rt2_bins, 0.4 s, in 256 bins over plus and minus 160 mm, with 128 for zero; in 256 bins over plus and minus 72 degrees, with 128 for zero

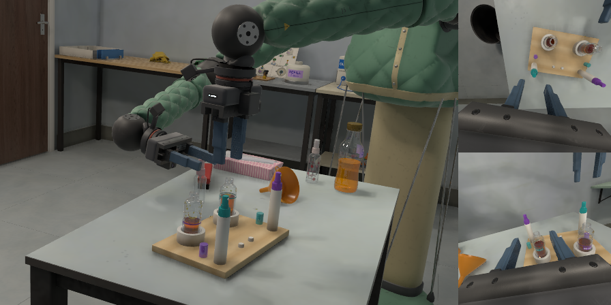R 934 -10 141, -24 96 -14, 97 24 0, 60. L 1069 175 221, -1 0 -100, -99 -11 1, 40. Base. Camera 1727 756 449, -73 -64 -25, -67 73 9

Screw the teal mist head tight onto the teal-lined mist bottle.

0 129 128 99 128 128 128 117 128 128 99 128 128 128 161 128 128 128
